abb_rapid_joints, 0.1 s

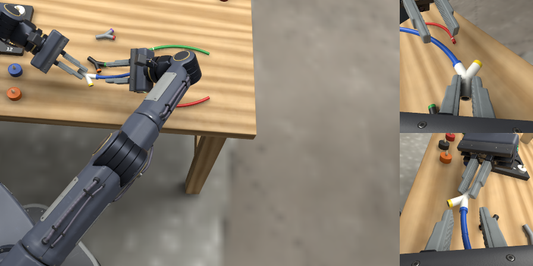R joints -13 83 3 25 36 98 47, 565 116 961, -51 72 -47, 63 69 37, 33. L joints 40 38 23 104 47 40 23, 514 188 926, 39 -78 -49, -89 -19 -41, 13. Torso joints 512. Camera 228 -396 1918, 38 21 -90, 71 -69 14
T_ROB_R: MoveAbsJ [-12.8,82.5,3.2,24.9,35.9,98.3,47.1], vmax, fine, tool0;
T_ROB_R: g_MoveTo 33.3;
T_ROB_L: MoveAbsJ [40.4,38.4,22.5,104.4,47.3,40.3,23.0], vmax, fine, tool0;
T_ROB_L: g_MoveTo 13.1;
Set_torso [512.0];

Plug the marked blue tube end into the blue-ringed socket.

T_ROB_R: MoveAbsJ [-11.5,78.3,3.1,28.6,35.6,99.3,46.5], vmax, fine, tool0;
T_ROB_L: MoveAbsJ [37.9,39.6,19.6,103.9,46.6,40.9,30.0], vmax, fine, tool0;
T_ROB_L: g_MoveTo 0.1;
